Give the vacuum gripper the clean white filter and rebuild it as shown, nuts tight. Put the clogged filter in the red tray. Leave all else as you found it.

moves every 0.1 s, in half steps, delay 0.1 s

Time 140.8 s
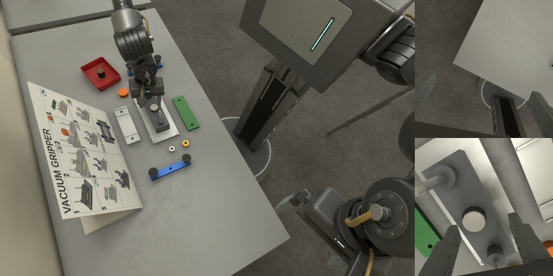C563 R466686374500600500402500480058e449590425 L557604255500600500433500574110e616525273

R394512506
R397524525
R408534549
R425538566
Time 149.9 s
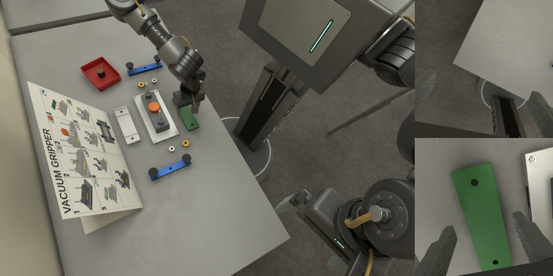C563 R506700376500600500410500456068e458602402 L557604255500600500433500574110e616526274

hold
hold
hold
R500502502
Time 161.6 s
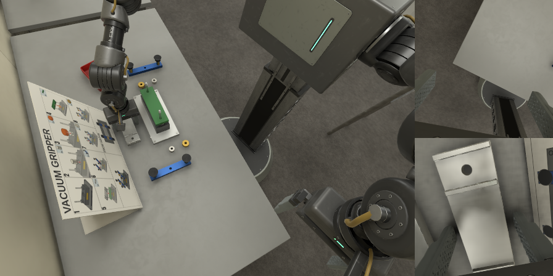C563 R446709362500600500410500456063e455603410 L557604255500600500433500574110e616526273

hold
hold
R500496500
R502478500
R502452500
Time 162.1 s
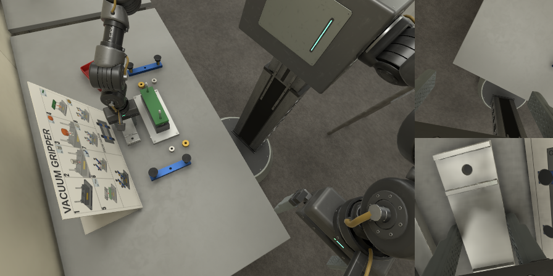C563 R446708362500600500410500456052e455602411 L557604255500600500433500574110e616526273

R504418502
R510394505e481422523
R519382509
R529382515
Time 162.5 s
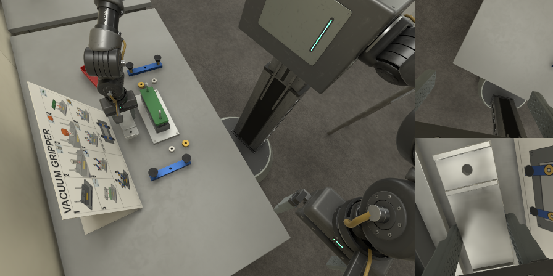C563 R447693362500600500410500456052e452593414 L557604255500600500433500574110e616526273

R543392522
R560402529
R576428538
R587452546
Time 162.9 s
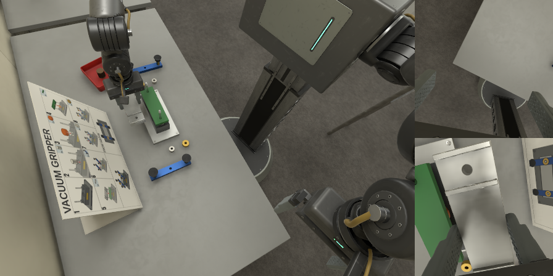C563 R458672367500600499410499456052e449578422 L557604255500600500433500574110e616525273

R580480542
R568496534
R545506524
R531508514
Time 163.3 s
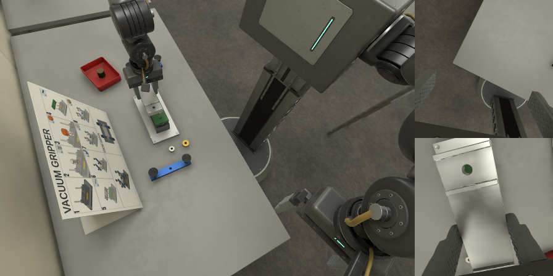C563 R470670374500600500410500456052e449577425 L557604255500600500433500574110e616525273

R516504507
hold
hold
hold
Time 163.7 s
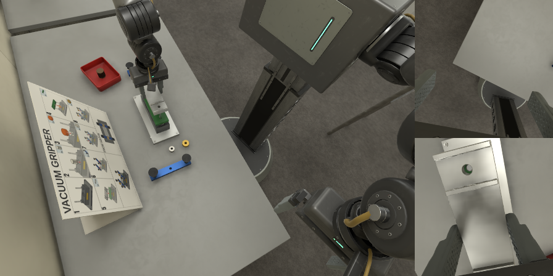C563 R473671375500600500410500456052e448578425 L557604255500600500433500574110e616525273

R500498500
R500500500
R500502500
R500506502
R500508500
R500510500
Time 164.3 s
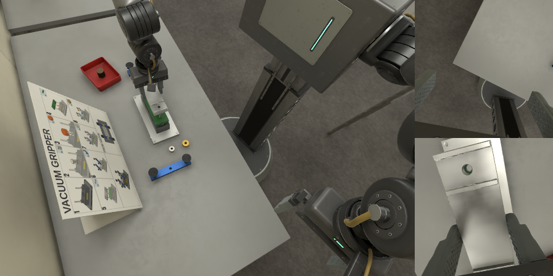C563 R473672375500600500410500456052e448579425 L557604255500600500433500574110e616525273

R500510500
R500510502
R502510502
R502510500
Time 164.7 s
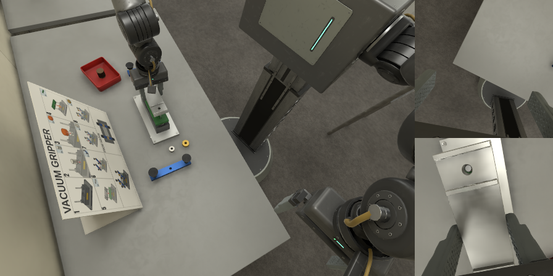C563 R473674375500600500410500456052e448580425 L557604255500600500433500574110e616525273

R502510500
R500510500
R500512500e502502494 Le500500502
R500512500
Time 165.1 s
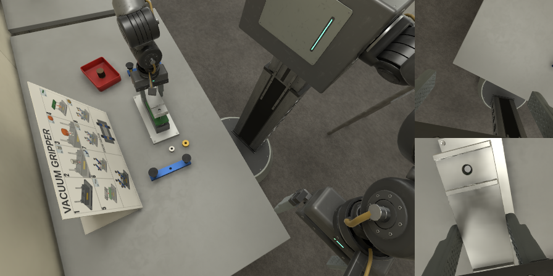C563 R473677375500600500410500456052e449582424 L557604255500600500433500574110e616525273

R500510500
R500508500
R500510502
R502510500
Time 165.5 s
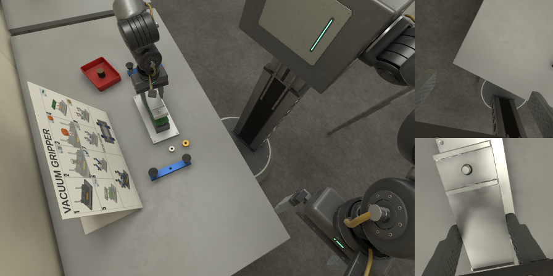C563 R473679375500600500410500456052e449583424 L557604255500600500433500574110e616525273

R502510500
R500510500
R500510502
R500510502
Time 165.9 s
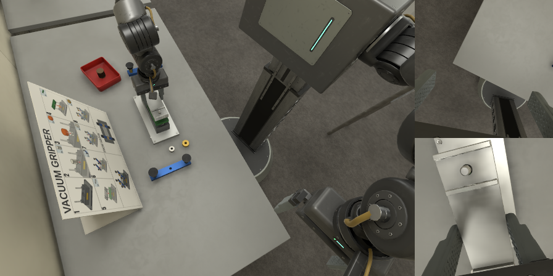C563 R473681375500600500410500456052e449584423 L557604255500600500433500574110e616525273

R500510500
R500512500
R502512500
R500510502
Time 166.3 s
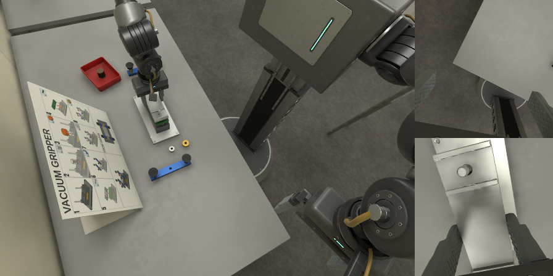C563 R473684375500600500410500456052e449586423 L557604255500600500433500574110e616525273

R500510500
R500510500
R502510500
R502508500
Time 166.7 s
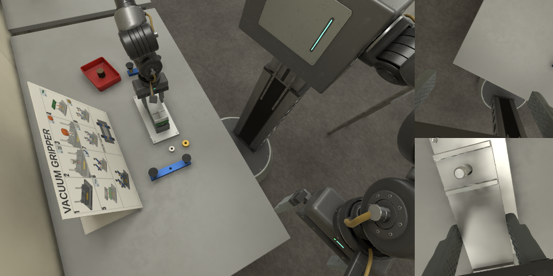C563 R473686375500600500410500456052e449588423 L557604255500600500433500574110e616525273

hold
hold
hold
hold
